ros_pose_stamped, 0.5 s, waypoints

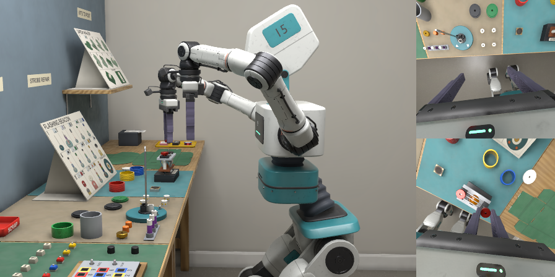R 480 -240 154, 0 0 -100, 27 -96 0, 29. L 397 193 242, 0 0 -100, 0 -100 0, 128. Base. Camera 414 1798 476, -5 -99 -15, -100 5 0
right_pose: {position: {x: 0.4800, y: -0.2404, z: 0.1542}, orientation: {x: 0.990, y: 0.138, z: -0.001, w: 0.002}}
right_gripper: {position: 0.0287}
left_pose: {position: {x: 0.3966, y: 0.1926, z: 0.2423}, orientation: {x: 1.000, y: 0.001, z: 0.000, w: 0.000}}
left_gripper: {position: 0.1280}
base: {forward: 0.0000, left: 0.0000, turn_left: 0.000}

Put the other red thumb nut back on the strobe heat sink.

right_pose: {position: {x: 0.4803, y: -0.2345, z: 0.1383}, orientation: {x: 0.985, y: 0.170, z: 0.000, w: 0.002}}
right_gripper: {position: 0.0006}
left_pose: {position: {x: 0.3966, y: 0.1927, z: 0.2423}, orientation: {x: 1.000, y: 0.001, z: 0.000, w: 0.000}}
